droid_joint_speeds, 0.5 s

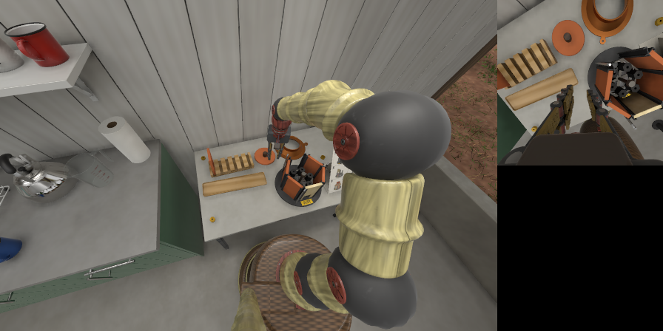R joints -9 2 31 97 -1 50 17, 538 80 259, 1 -1 -100, -13 -99 1, 29. Torso joints 186. Base. Camera 46 195 924, 54 1 -84, 3 -100 0

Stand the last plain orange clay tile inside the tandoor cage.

[-0.39, 0.23, -0.07, -0.26, -0.01, 0.11, 0.12, 0.78, 0.000, 0.000, 0.000, 0.000]
